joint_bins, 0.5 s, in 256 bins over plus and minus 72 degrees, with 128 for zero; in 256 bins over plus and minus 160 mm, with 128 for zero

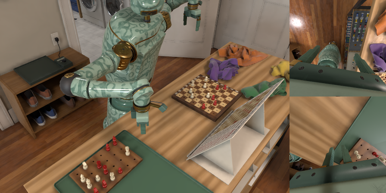R joints 82 101 -58 119 136 -114 27, 385 -481 872, 0 1 -100, 51 -86 -1, 24. L joints 126 113 -70 140 -136 161 -157, 263 428 946, 1 0 -100, 89 -46 1, 110. Torso joints 153. Base. Camera 742 -1084 1630, -38 67 -64, 88 47 -3

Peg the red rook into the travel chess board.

134 144 112 102 124 136 82 56 128 128 128 128 128 128 128 255 128 128 128 128
